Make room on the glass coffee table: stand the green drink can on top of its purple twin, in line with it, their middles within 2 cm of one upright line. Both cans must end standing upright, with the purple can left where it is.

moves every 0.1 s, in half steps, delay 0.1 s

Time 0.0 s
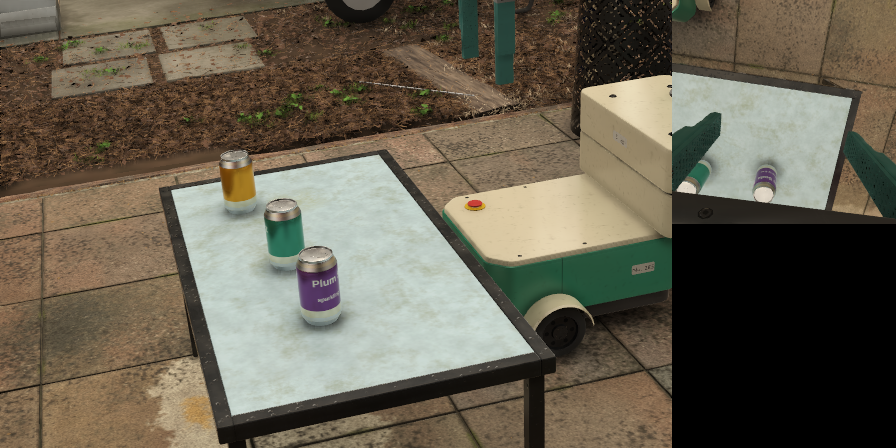C525 R546621632500600500524500403128e619542695

hold
R489504507499498502500
R474510517499496502500
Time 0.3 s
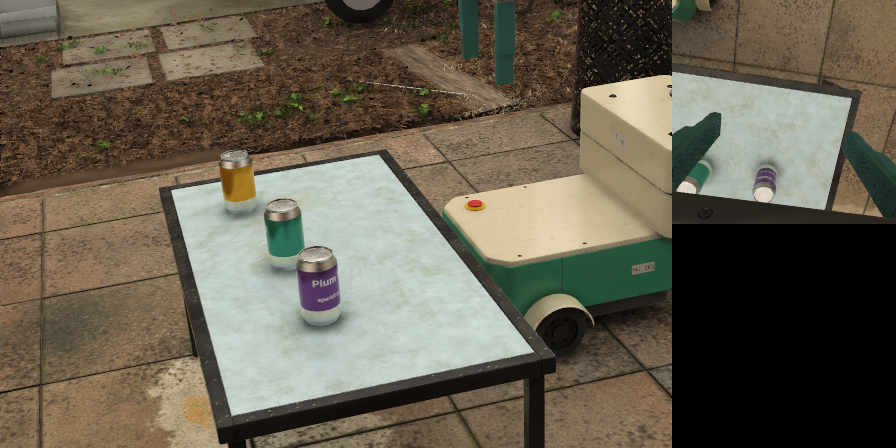C525 R546621632500600500524500403128e619542695

R455518529498494503500
R439526538496490507500
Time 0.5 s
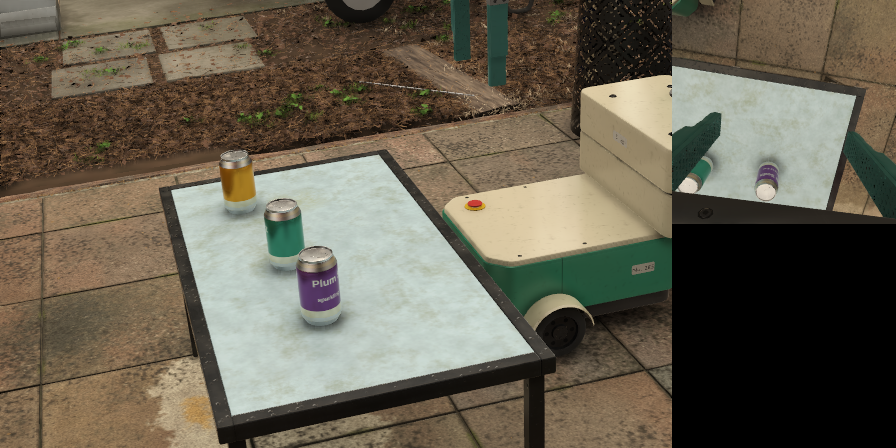C525 R542622634499600499526500403128e619543695

R428532545495488509500
R421536550494484510500
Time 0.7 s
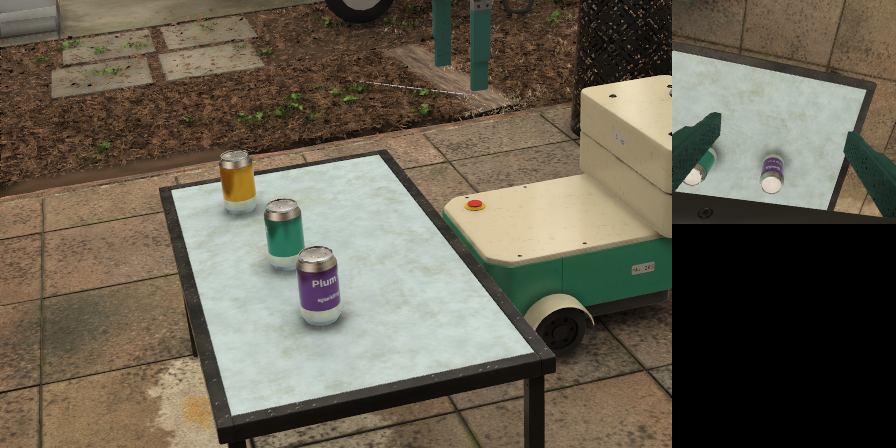C525 R535625639496600497530499405128e617547696

R416540557493482512500
R418542558492482514500
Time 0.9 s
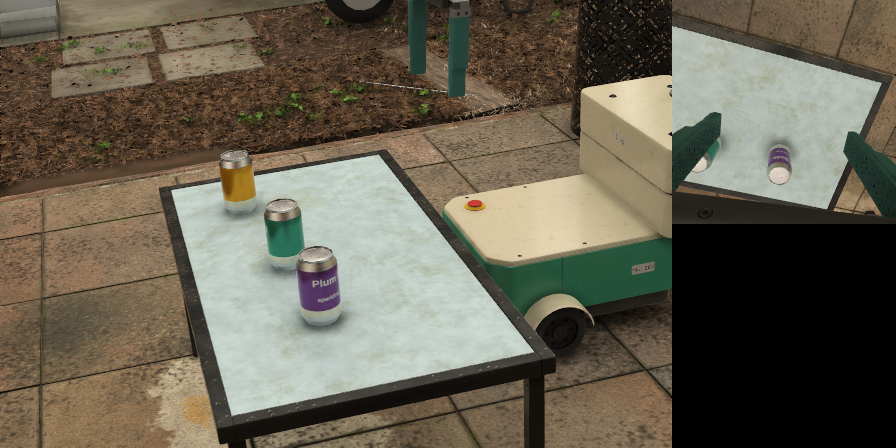C525 R524631646491599494538497407128e614555699

R419544556491480515500
R420546555491478515500
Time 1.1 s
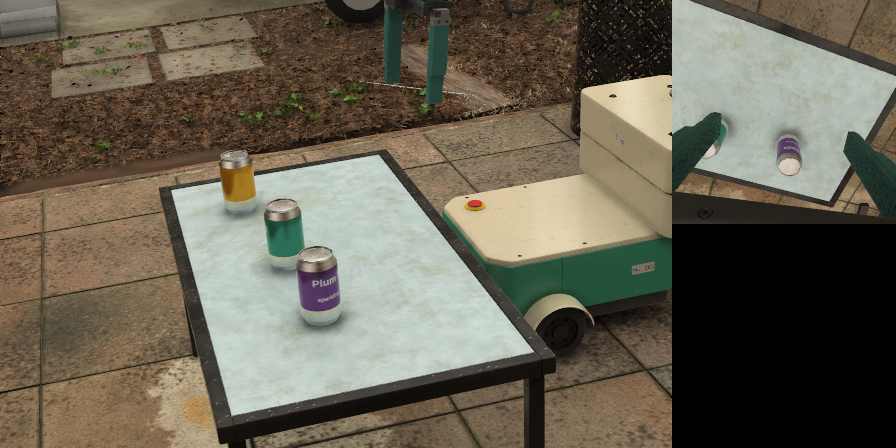C525 R517634651488599491543497410128e613558701

R420548555491478515500
R421550553491480515500
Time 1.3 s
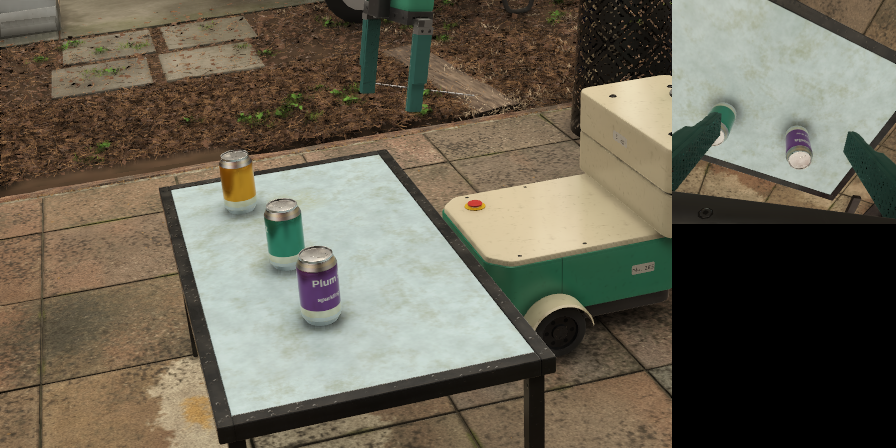C525 R508639657483598486551496414128e610566705

R422552551492480514500
R424556548492480514500
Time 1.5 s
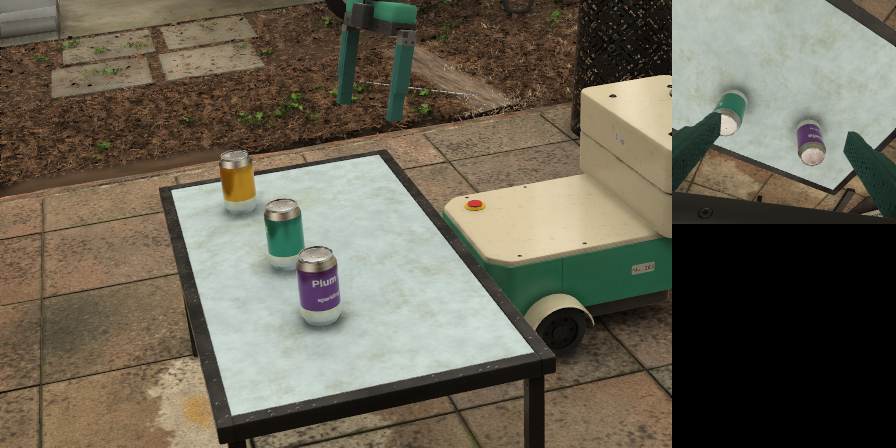C525 R499645663479596481558496418128e606573709

R425560546492480514500
R426564542492482514500
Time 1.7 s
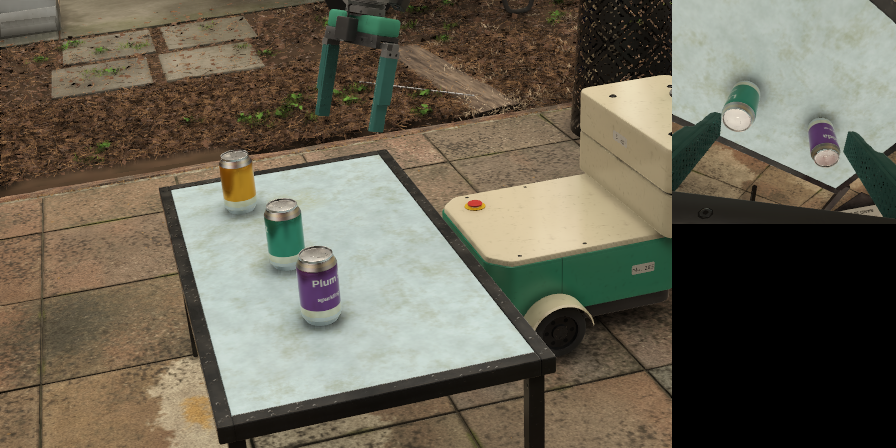C525 R491652668476594476564497423128e601581714

R430568535492484514500
R436572524493486512500
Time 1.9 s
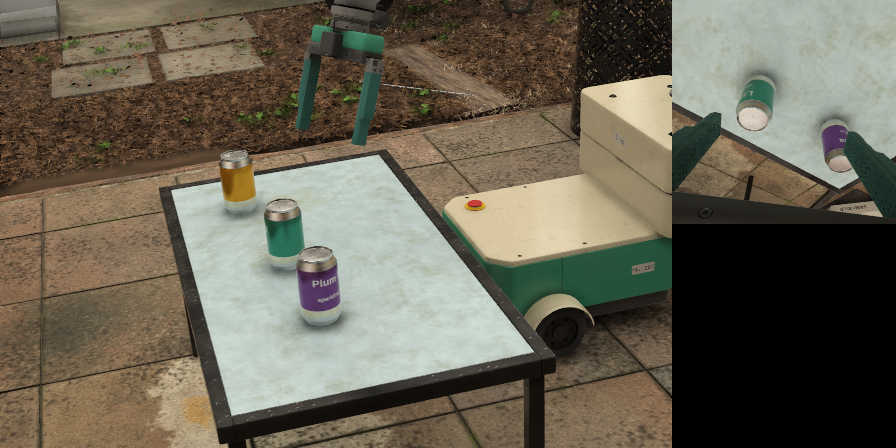C525 R483659673473592472569498428128e596588720

R447570515495488509500
R460564504495492504500
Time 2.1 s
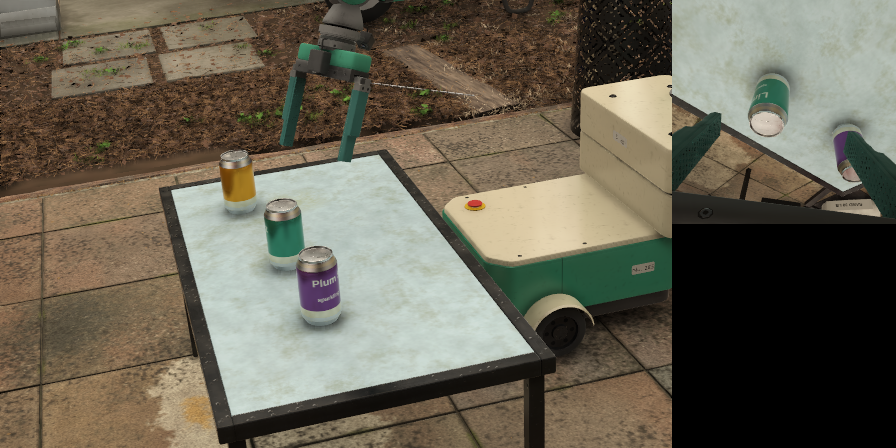C525 R476667675471590469573500432128e590593726

R474550493496496502500
R485536491
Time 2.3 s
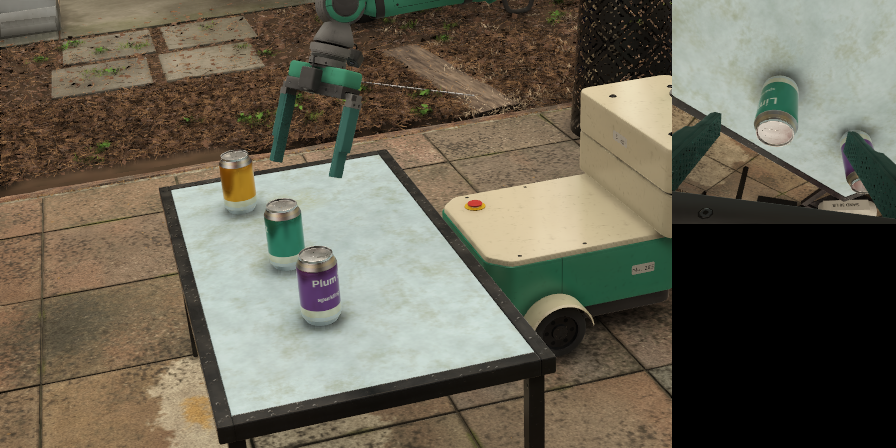C525 R472674675471590467575500434128e585596729

R492520493
R498508496
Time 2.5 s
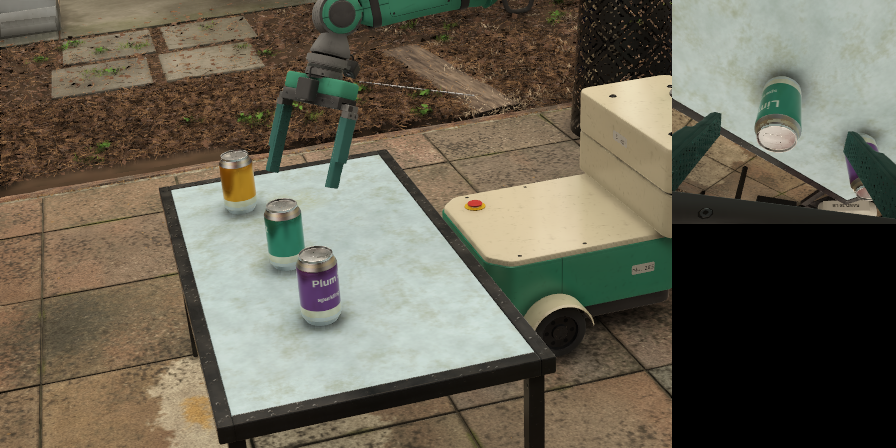C525 R471677674471589466575500434128e582597730

hold
hold
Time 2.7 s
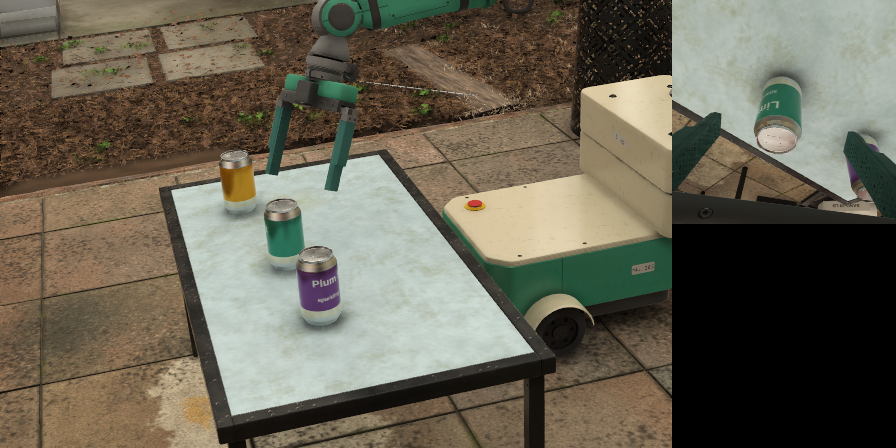C525 R471678674471589466575500434128e582597730

R498500499
R492514493
R483528485
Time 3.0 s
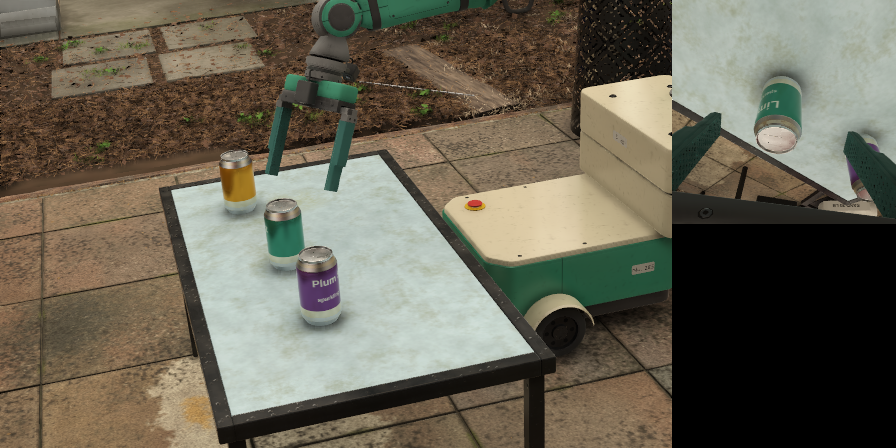C525 R470679674471589466575500434128e581597730

R476544478
R471556475
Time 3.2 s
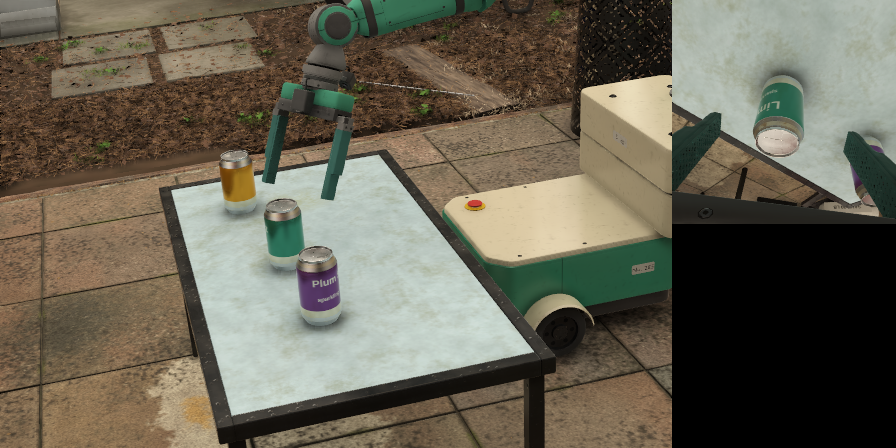C525 R468682672471589466575500434128e579597729

R472562473
R474562473499500502484
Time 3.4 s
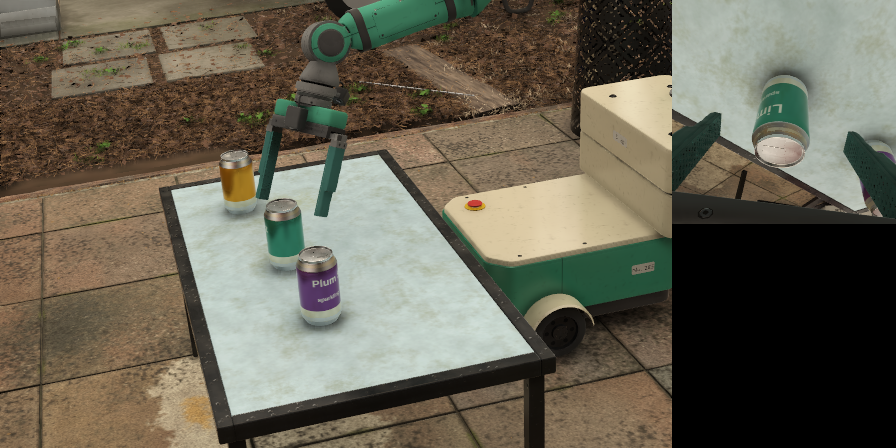C525 R465689669471590466575500434128e573597727

R478554478
R483544482500500500478
